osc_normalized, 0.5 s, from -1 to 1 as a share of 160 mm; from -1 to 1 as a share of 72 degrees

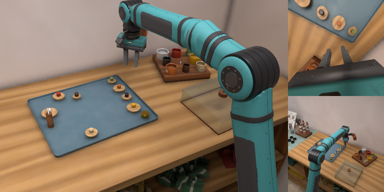R 754 335 104, 1 0 -100, 42 91 0, 32. Base. Camera -353 460 748, 80 -13 -59, -13 -99 4

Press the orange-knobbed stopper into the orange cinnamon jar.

[-0.216, 0.216, -0.158, -0.004, 0.001, 0.105, 0.41, 0.000, 0.000, 0.000]
